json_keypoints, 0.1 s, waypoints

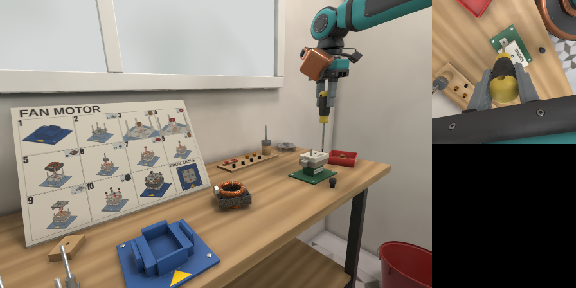R 518 7 232, 0 0 -100, -99 16 0, 31. Camera 72 581 262, 90 -38 -22, -40 -91 -5
{"arm": {"points": [518.1, 6.8, 352.3, 543.5, 2.7, 232.3, 493.0, 10.8, 232.2]}}

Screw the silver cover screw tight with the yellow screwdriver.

{"arm": {"points": [521.7, 5.1, 350.2, 533.7, -11.5, 230.1, 508.9, 21.9, 230.2]}}
